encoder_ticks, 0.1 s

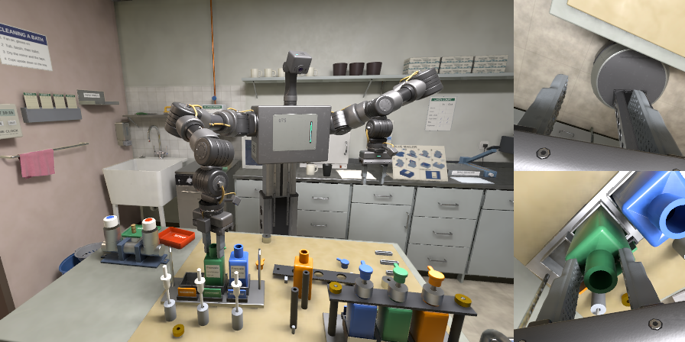R joints 100 39 -119 75 -69 13 -9, 595 -401 150, 0 0 -100, 70 71 0, 38. L joints 123 35 -119 135 -65 13 -4, 398 236 261, 0 0 -100, -18 -98 0, 60. Torso joints 834. Base. Camera 1252 -407 553, -95 19 -25, 20 98 0
3182,2491,689,2900,1262,2197,1946,38,3447,2442,693,3583,1310,2193,2000,60,834,0,0,2048

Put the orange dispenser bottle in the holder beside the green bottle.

3187,2491,690,2902,1258,2200,1946,38,3447,2442,693,3583,1310,2192,1999,60,834,0,0,2048
